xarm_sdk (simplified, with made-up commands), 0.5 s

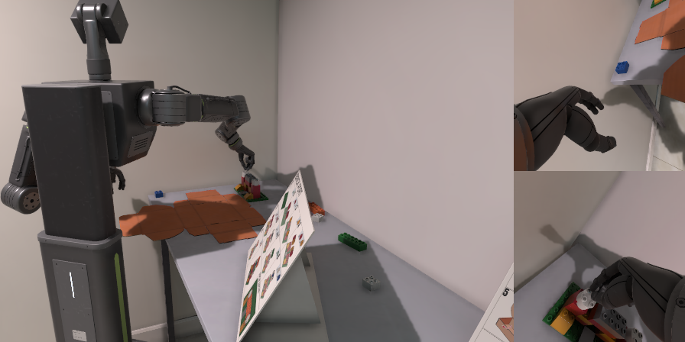R 668 -251 105, 0 0 -100, 61 -79 0, 0, tips 13 36 103, 21 45 105, 4 43 105, -8 35 51, -18 34 46. L 343 199 68, 0 0 -100, -100 0 0, 49, tips 13 -8 104, 20 -70 106, 5 -70 105, -8 -34 55, -18 -33 50. Base. Camera -956 -765 570, 93 26 -27, 27 -96 0
right.set_servo_cartesian([668.2, -251.4, 104.6, -179.9, -0.2, 37.6])
right.set_gripper_position(0)
right.move_thumb(12.6, 35.8, 103.4)
right.move_index(20.6, 44.8, 105.0)
right.move_middle(4.4, 42.6, 104.8)
right.move_ring(-8.2, 34.9, 51.1)
right.move_little(-18.1, 33.9, 46.2)
left.set_servo_cartesian([342.6, 199.0, 67.6, 179.8, 0.1, -89.8])
left.set_gripper_position(513)
left.move_thumb(12.7, -8.4, 104.4)
left.move_index(20.4, -69.7, 105.8)
left.move_middle(5.3, -69.7, 105.1)
left.move_ring(-8.5, -33.5, 55.2)
left.move_little(-17.7, -32.6, 50.3)
base.move(0.0, 0.0, 0.0)

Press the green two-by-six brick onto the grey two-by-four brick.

right.set_servo_cartesian([666.8, -251.1, 117.5, -179.9, -0.2, 37.6])
right.set_gripper_position(532)
right.move_thumb(12.5, 7.6, 103.9)
right.move_index(21.3, 69.6, 105.8)
right.move_middle(4.4, 71.0, 105.0)
right.move_ring(-8.2, 34.8, 54.1)
right.move_little(-17.7, 32.5, 49.5)
left.set_servo_cartesian([341.2, 199.1, 67.9, 179.9, 0.1, -89.8])
left.set_gripper_position(518)
left.move_thumb(12.7, -8.5, 104.4)
left.move_index(19.5, -69.9, 105.7)
left.move_middle(5.6, -69.9, 105.1)
left.move_little(-17.7, -32.9, 49.9)
base.move(-0.1, -0.1, 0.0)
